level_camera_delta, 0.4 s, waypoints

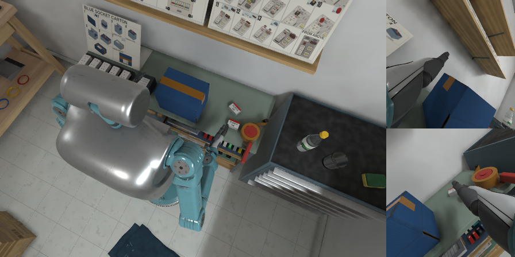R 86 1113 400, -42 32 85, 90 19 38, 29, tips 56 104 74, 27 143 97, 5 153 102. L -292 1055 602, 96 -10 -24, -18 41 -89, 28, tips 55 -104 74, 26 -140 101, 4 -154 102. Base. Camera 2072, -1 94 34, 100 1 0

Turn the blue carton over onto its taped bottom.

R534487549534508470499t500501500m500500500 L553561486500500501501t500500500i501498497m500501499 B500500500
